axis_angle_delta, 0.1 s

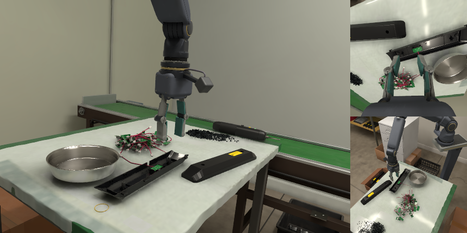R 564 115 99, 2 2 -100, -89 -45 -2, 42. Camera 407 -451 261, 27 94 -21, 96 -26 8

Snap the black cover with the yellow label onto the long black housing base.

position: 2.5 0.3 -0.1; rotation: 0.05 -0.05 -1.00 14.8; gripper: 6.4
